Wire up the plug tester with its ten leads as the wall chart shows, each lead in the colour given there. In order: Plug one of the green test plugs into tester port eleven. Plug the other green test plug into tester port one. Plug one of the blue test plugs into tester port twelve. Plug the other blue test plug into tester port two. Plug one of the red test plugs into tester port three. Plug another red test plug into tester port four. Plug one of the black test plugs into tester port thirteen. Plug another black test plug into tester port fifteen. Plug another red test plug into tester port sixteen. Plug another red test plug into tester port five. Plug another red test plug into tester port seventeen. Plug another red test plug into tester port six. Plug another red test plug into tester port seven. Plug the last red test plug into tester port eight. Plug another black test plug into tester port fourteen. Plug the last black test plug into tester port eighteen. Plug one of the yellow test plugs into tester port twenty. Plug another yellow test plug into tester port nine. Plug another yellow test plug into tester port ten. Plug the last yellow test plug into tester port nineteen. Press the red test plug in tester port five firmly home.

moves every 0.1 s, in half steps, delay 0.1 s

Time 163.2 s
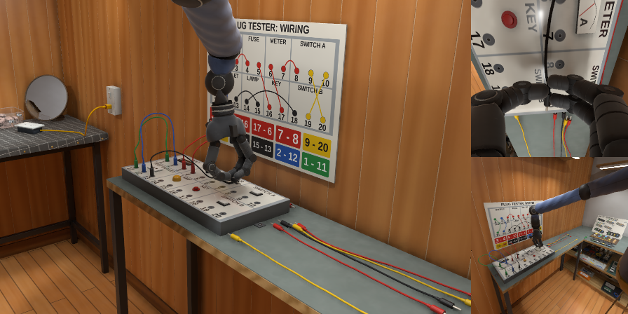C517 R501617565514599491583493555000t500487658i515506660m485512660e481490473

R468446504516504509500m500495498e521480453
R463448499530510518500i500496498
R458452494540514525500
R452460493544516528500i500496498
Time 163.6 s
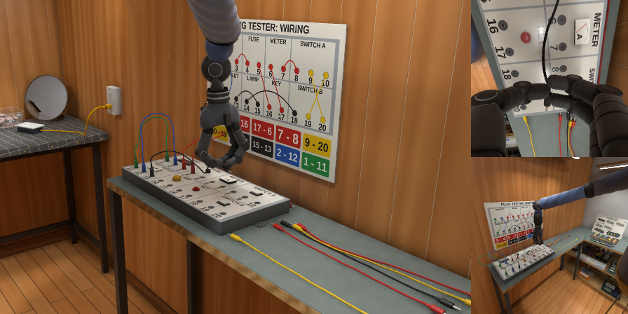C517 R494607566504600508587492548000t500488658i515505659m485512660e486488455

R447470492548518527500t500505498
R444476493550520525500e494558340
R441482491549522523500e482564342
R439484492551522520500t500505497i500496498e469572345
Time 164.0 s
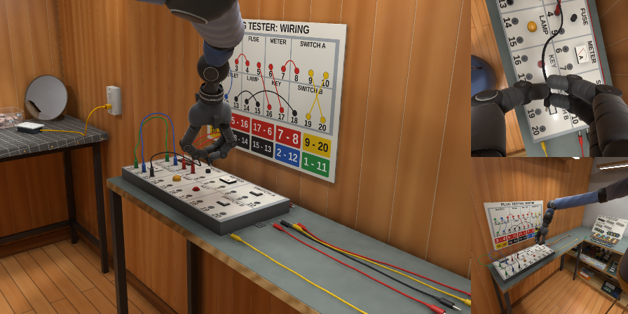C517 R481601565491589544595494531000t500488658i515505659m485512660e486498424

R439488490552524516500e455580348
R439490490552528514500e444582356
R435492493551530510500m500494497e435586370
R436494495550532506500e435578391
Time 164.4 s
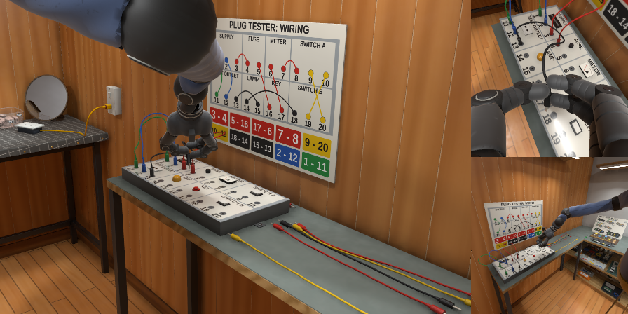C517 R470599564495571570599495513000t500488658i515505660m485512660e476513397

R436498499547534503500e434578413
R439500502543534501500
R438504506540534498500
R438508508538536496500
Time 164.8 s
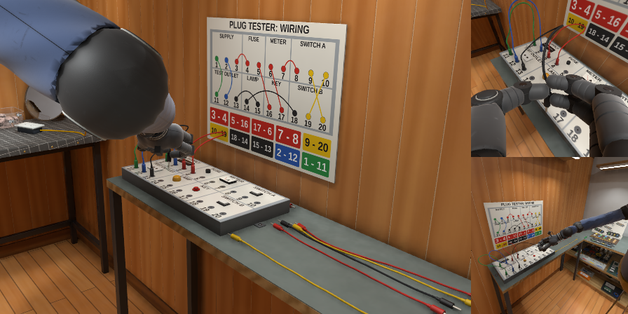C517 R458599565512548587599496488000t500488658i515505659m485511660e463530384

R441518512536538495500e406622499
R446530517533540491500e397632525
R457542521531544490500e385640548
R479558527528546488500e375640570
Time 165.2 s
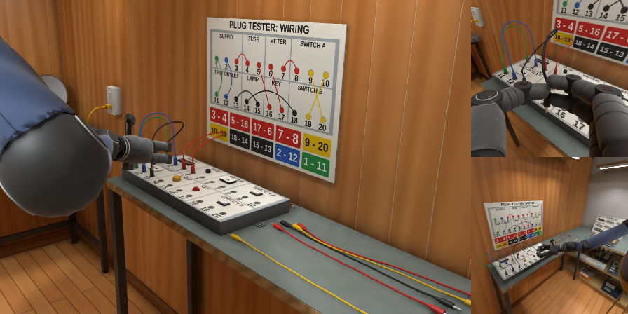C517 R448604568537528589593497462000t500488658i515504659m485511660e443555388

R500566533524546487500e379626588
R522558547514534491500e416586590
R536542558507518494500e463546579
R537522554e493518558
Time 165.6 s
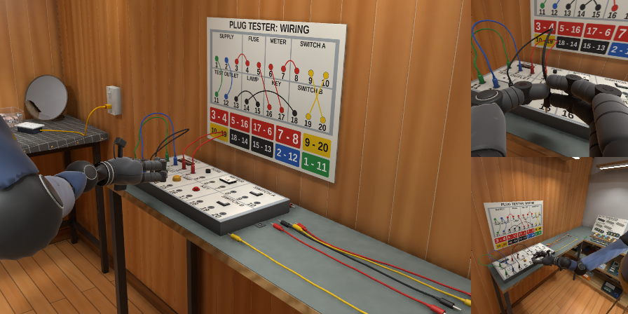C517 R452615577557515581582498443000t500488658i515504659m485511660e428573405

R526510540e502506540
R512500520
R502498508
Rt500503499i500498499m500497499
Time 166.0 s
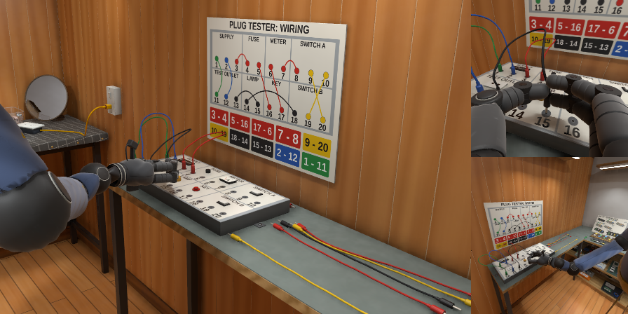C517 R457616583558515580581498442000t500488658i515504659m485511660e428574410

Ri500499500
hold
hold
hold
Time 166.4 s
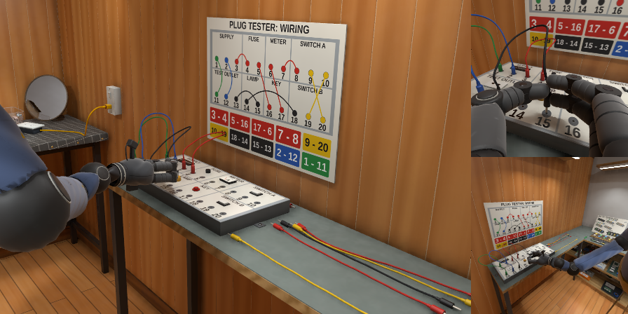C517 R456616583558515580581498442000t500488659i515505660m485511660e428574410

R498500502
hold
hold
hold
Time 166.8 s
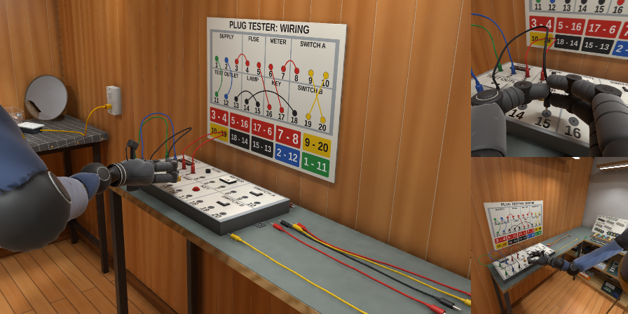C517 R457617583558515580581498442000t500488659i515505660m485511660e428574411

hold
R496498499500500498500
R494500499501500496500
R494502499501502496500
R496504499501502496500
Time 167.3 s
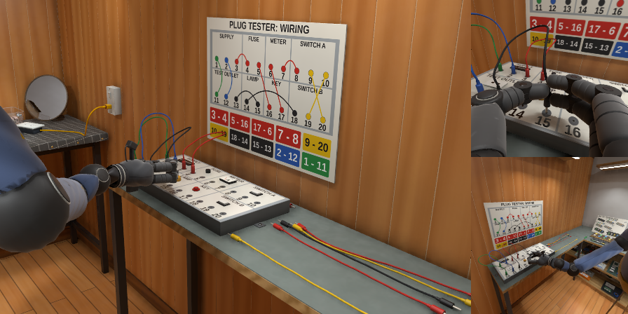C517 R456617583558514580581496442000t500488659i515505661m485511660e427574411

R498504500
R501506504
R501504506
R501504506
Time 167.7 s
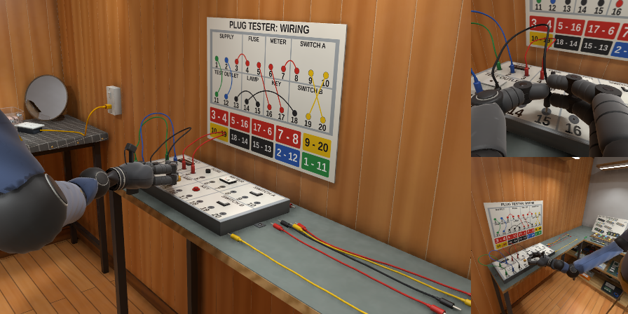C517 R457619583559513580581496441000t500488659i515505661m485511660e426575412

R499504504
R498504500
R498506498
R498506498
